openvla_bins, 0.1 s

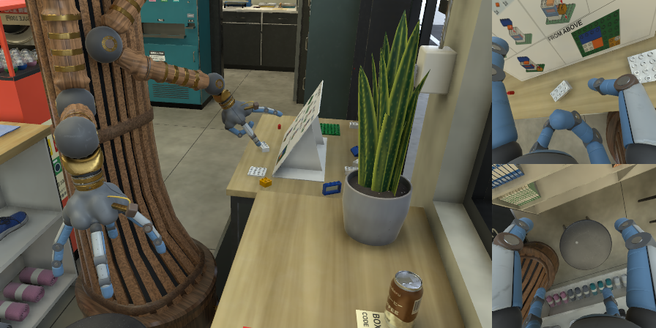R -299 207 899, 10 91 39, -97 18 -19, 195, tips 0 -110 179, 109 0 179, 0 109 179, -109 0 179. L 31 -107 1660, 53 67 52, 29 43 -86, 80, tips 0 50 179, 140 0 161, 0 -50 179, 26 0 113. Base. Camera 1487, 0 -89 -45

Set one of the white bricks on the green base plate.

128 128 128 128 128 128 255 128 128 128 128 128 128 128 128 128 128 128 128 128 128 128 128 128 128 104 128 128 128 128 128 128 128 128 128 128 128 128 128 128 128
